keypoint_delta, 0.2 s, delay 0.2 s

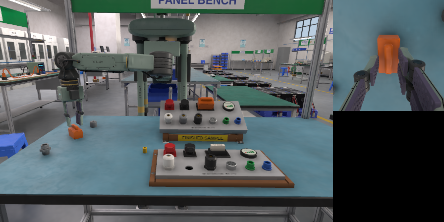R -383 268 828, 0 100 0, 72 -1 69, 29. Base. Camera 336, 0 26 97, 100 -1 0

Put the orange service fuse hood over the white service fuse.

R501510499499501501500501500 B500500500
